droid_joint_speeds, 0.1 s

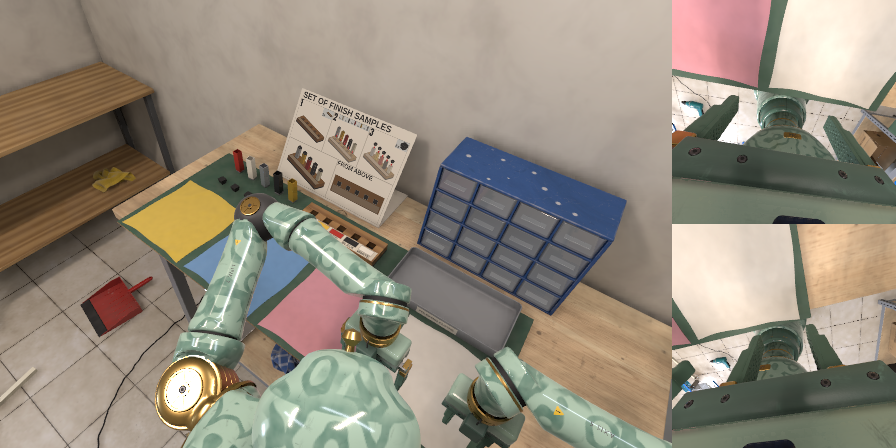R joints 122 38 -91 131 -102 107 -121, 345 -121 142, 0 1 -100, 0 -100 -1, 55. L joints 120 29 -87 127 -101 106 -116, 336 74 149, -2 -3 -100, -1 -100 3, 110. Torso joints 272. Base. Camera 9 -47 884, 57 39 -72, 61 -79 5

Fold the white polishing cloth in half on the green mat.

[-0.05, 0.01, -0.04, -0.01, -0.04, -0.04, -0.01, 0.50, 0.02, -0.09, -0.18, -0.07, -0.09, -0.01, -0.06, 0.00, 0.017, 0.000, 0.000, 0.00]
